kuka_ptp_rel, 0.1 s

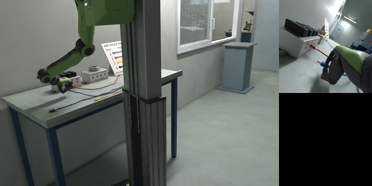R joints -9 31 71 -110 151, 154 -504 891, -26 -24 -94, -88 -34 33, 4, tips 18 33 106, 18 59 107, 6 45 63, -10 43 56. Torso joints 932. Base. Camera 476 967 1343, -48 -82 -32, -85 52 -4

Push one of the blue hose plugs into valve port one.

PTP_REL {A1 0.15, A2 -0.03, A3 -0.18, A4 0.03, A5 -0.06}
GRIP(0.8)
SET_base({forward 0.7, left 0.0, turn_left -0.10})
